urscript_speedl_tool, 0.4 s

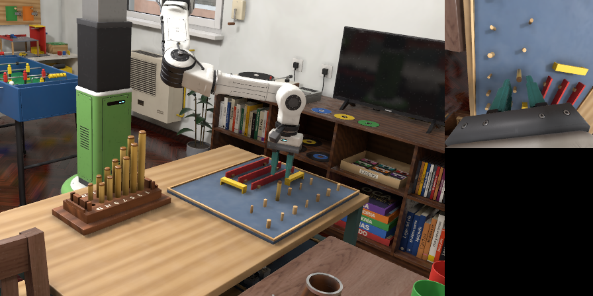R 223 548 1374, 0 100 0, -95 0 32, 32. Base. Camera 658, 3 33 94, 100 -8 0

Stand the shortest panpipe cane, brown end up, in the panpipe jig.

speedl(in_tool([0.002, -0.001, 0.012, 0.00, 0.00, 0.00]), a=5)
rq_move(167)
set_base([0.000, 0.000, 0.000])
